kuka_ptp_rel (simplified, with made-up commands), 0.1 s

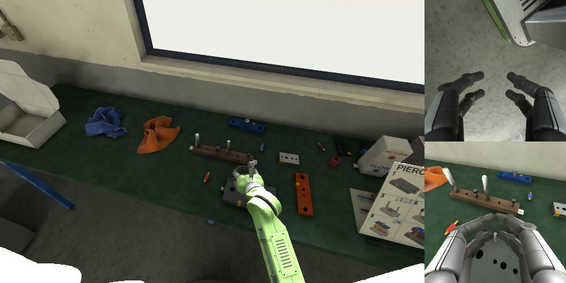R joints -12 -27 22 108 9 -56 112, 528 -121 954, 81 10 -58, 12 -99 0, 0, tips 18 -7 146, 18 6 146, -18 10 147, -18 -10 146. L joints 99 -13 8 50 141 53 137, -23 365 574, -31 -1 -95, -60 -78 20, 39, tips 18 28 147, 18 -28 146, -18 -28 146, -18 28 147. Torso joints 804. Base. Head 0 50. Camera 108 1 1646, 64 0 -77, 0 -100 0

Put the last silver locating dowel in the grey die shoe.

R: PTP_REL {A1 -1.63, A2 -1.61, A3 -0.40, A4 1.16, A5 -3.42, A6 0.35, A7 3.90}
L: GRIP(39.9)
